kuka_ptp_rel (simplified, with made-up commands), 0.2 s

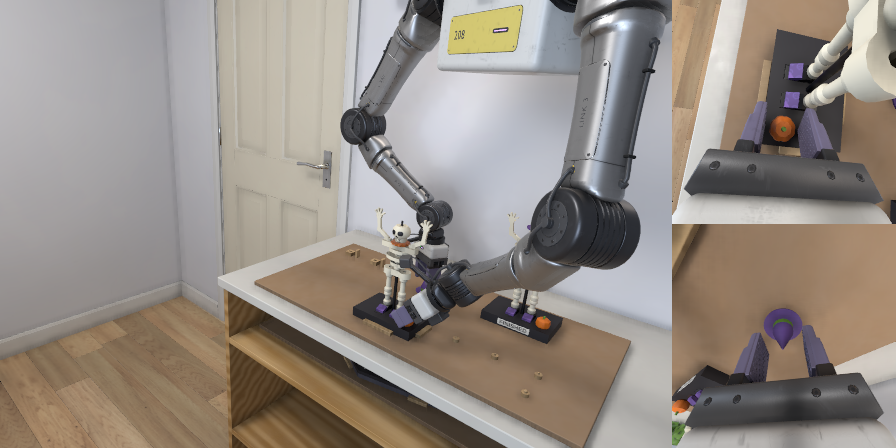R joints 19 36 -124 97 -3 -57 -61, 4 -207 859, 0 0 -100, 0 -100 0, 44. L joints 13 19 -102 77 -45 -29 -101, 159 -33 860, 35 -62 -71, -87 -50 1, 41. Torso joints 765. Base. Camera 623 754 1366, -32 -89 -32, -94 32 5

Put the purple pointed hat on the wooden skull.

R: PTP_REL {A1 -0.49, A2 -0.85, A3 0.21, A4 -1.97, A5 0.04, A6 1.07, A7 0.16}
L: PTP_REL {A1 0.01, A2 1.02, A3 -0.26, A4 1.60, A5 0.29, A6 -0.65, A7 -0.50}
